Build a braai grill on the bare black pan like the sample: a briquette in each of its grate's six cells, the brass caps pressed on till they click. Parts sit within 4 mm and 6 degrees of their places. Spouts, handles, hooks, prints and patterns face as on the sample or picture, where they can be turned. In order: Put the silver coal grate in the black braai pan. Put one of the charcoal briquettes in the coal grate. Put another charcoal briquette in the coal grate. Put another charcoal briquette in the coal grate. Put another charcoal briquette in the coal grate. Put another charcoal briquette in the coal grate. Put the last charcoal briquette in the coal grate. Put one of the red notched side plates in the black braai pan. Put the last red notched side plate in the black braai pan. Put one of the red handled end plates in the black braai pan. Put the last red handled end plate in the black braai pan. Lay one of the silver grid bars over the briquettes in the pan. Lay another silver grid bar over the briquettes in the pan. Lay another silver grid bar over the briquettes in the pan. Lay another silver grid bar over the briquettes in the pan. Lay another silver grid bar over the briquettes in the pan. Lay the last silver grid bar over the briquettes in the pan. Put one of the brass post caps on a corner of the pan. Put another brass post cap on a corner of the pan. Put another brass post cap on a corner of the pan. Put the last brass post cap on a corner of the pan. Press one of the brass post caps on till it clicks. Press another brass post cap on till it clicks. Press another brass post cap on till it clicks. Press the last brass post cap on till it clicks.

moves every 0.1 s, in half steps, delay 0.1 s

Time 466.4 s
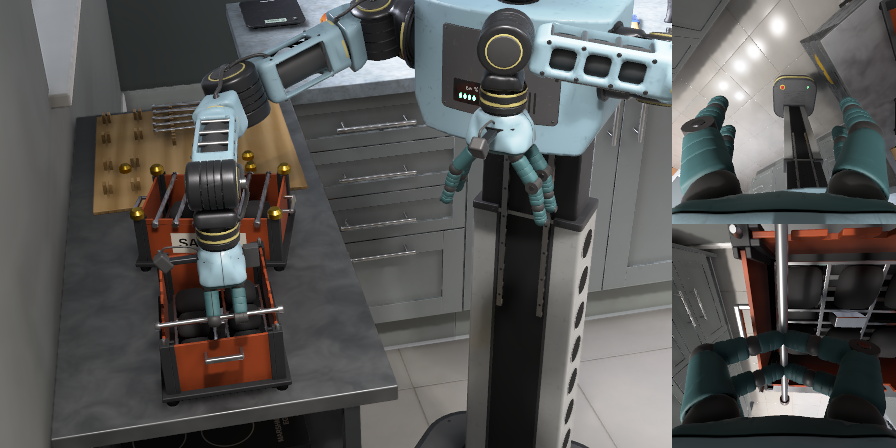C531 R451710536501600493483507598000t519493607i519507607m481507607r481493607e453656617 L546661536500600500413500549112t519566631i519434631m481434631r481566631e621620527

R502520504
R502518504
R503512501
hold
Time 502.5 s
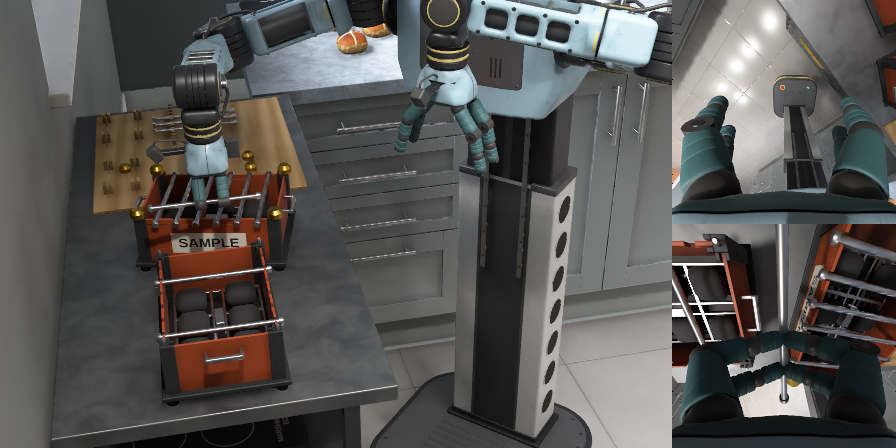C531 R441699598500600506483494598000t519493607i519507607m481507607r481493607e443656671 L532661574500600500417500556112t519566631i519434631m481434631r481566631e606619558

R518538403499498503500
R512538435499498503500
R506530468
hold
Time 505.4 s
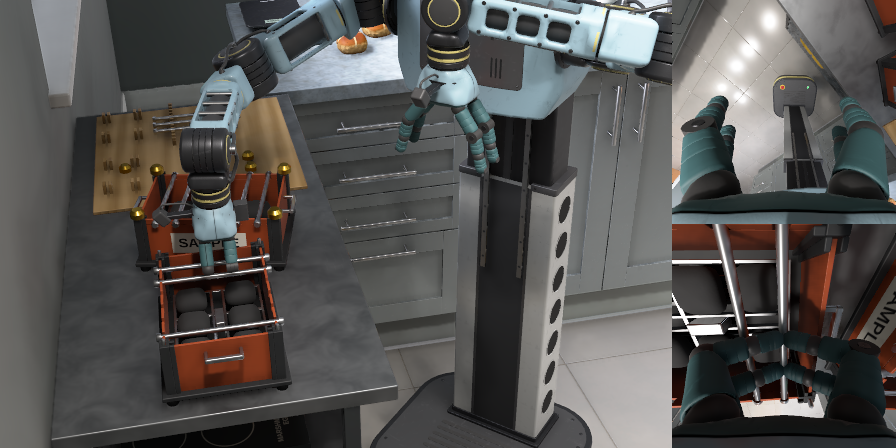C531 R444714579500600507483493598000t519492607i519507607m481507607r481493607e453659652 L532661574500600500417500556112t519566631i519434631m481434631r481566631e606619558

Rt500497500i500503500m500503500r500497500
Rt500495500i500505500m500505500r500495500
Rt500496500i500504500m500504500r500496500
Ri500503500m500504500
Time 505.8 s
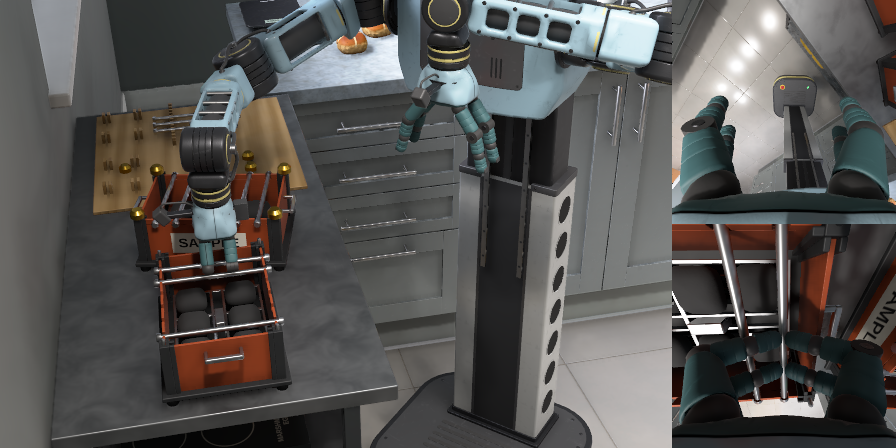C531 R444714579499600507483493598003t519490607i519509607m481509607r481490607e453659652 L532661574500600500417500556112t519566631i519434631m481434631r481566631e606619558

Rt500499501i500503501m500503501r500498501
R502496504t500499501r500498501
R503480505t500498501
R501464511t500499501i500501501m500501501r500499501
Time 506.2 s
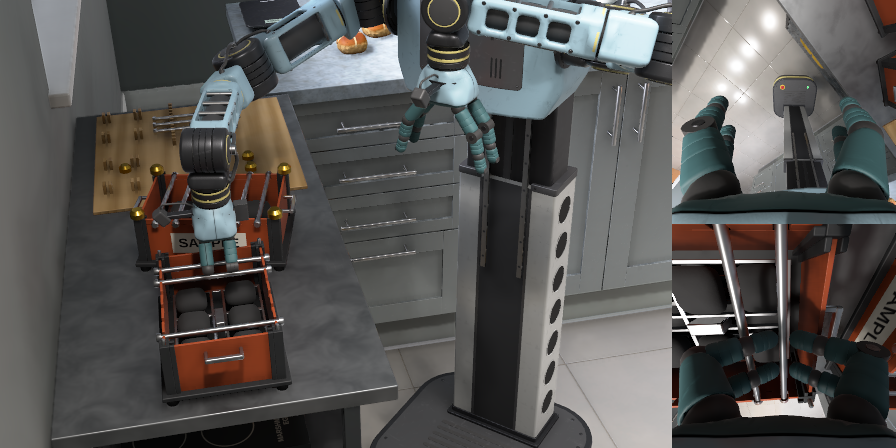C531 R444714579499600507483493598010t519487608i519513608m481513608r481487608e453659652 L532661574500600500417500556112t519566631i519434631m481434631r481566631e606619558

R497456533t500499501i500501501r500499501
R493458560497500499500
R487464592496500500500
R482468619495500498500
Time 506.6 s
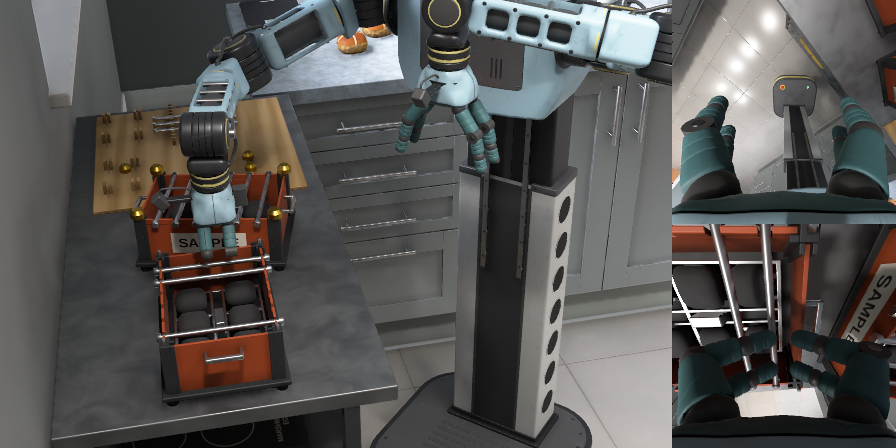C531 R443707585499600506483494598012t519486609i519514609m481514609r481486609e448658661 L532661574500600500417500556112t519566631i519434631m481434631r481566631e606619558

R480470636495500498500
R479472643495500498500
R480474645496500497500
R480478645496498497500
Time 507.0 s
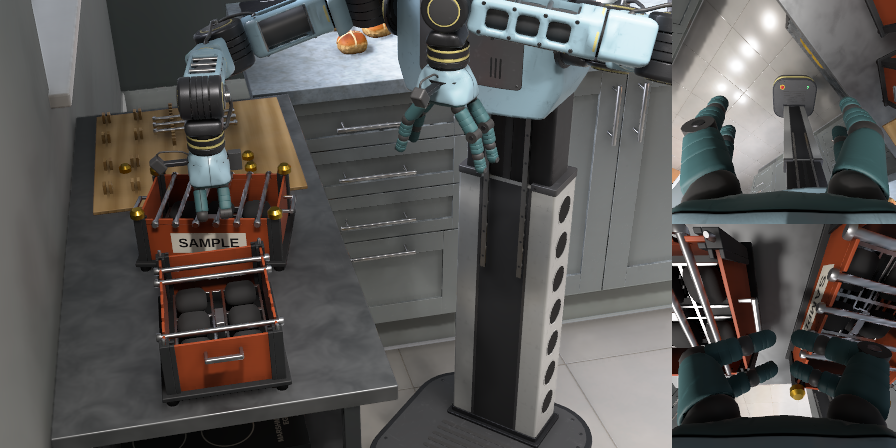C531 R439703607499600501483499598012t519486609i519514609m481514609r481486609e441656685 L532661574500600500417500556112t519566631i519434631m481434631r481566631e606619558

R480480645496498497500
R480484645496500497500
R481488647496500497500
R481492647496500497500
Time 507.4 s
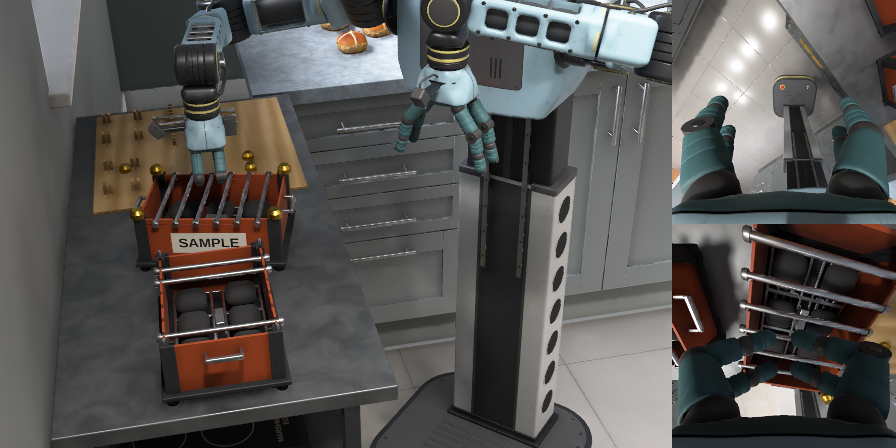C531 R436700627500600498482502598012t519486609i519514609m481514609r481486609e441651704 L532661574500600500417500556112t519566631i519434631m481434631r481566631e606619558

R480496645495500498500
R480498645
R480502645495500498500
R480506645e591416590
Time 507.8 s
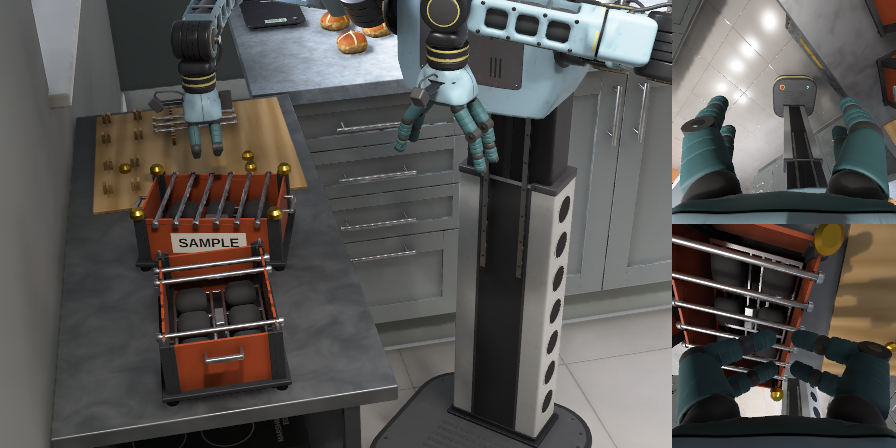C531 R432699651501600495482505598012t519486609i519514609m481514609r481486609e450636728 L532661574500600500417500556112t519566631i519434631m481434631r481566631e606619558

R481510642495500498500e593430576
R481516642495500498500e591444564
R481520642495500498500e585458551
R481526642495500498500e575470540
